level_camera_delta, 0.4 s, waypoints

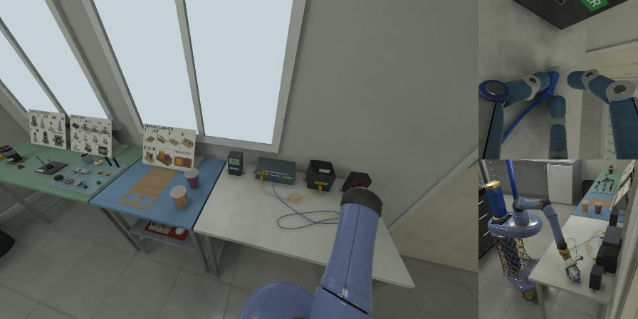R 694 751 539, 64 59 49, 76 -40 -51, 23, tips 0 -19 147, 17 10 147, -17 10 147. Base. Camera 780, 0 62 79, 100 0 0

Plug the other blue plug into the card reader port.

R503509503500500500501i500500500m500500500 B500500500
